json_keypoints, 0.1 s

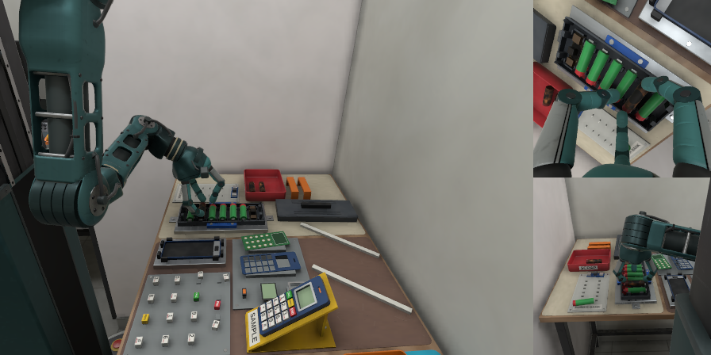R 260 137 47, 34 -2 -94, -94 5 -34, 44, tips 0 -12 145, 34 20 153, -34 19 153. Base. Camera 280 -575 496, 17 87 -46, 99 -16 5
{"arm": {"points": [218.8, 139.4, 159.4, 290.0, 135.6, 57.7, 230.0, 138.8, 35.7], "thumb": [0.0, -12.5, 144.6], "index": [34.2, 19.8, 153.0], "middle": [-33.7, 19.5, 153.0]}, "base": [0.0, 0.0, 0.000]}

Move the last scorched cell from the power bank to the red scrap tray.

{"arm": {"points": [222.5, 142.3, 177.2, 286.4, 138.9, 72.8, 240.8, 141.4, 56.1], "thumb": [0.0, -13.1, 144.3], "index": [1.4, 0.8, 136.9], "middle": [-0.9, 0.5, 137.0]}, "base": [0.1, 0.0, 0.000]}
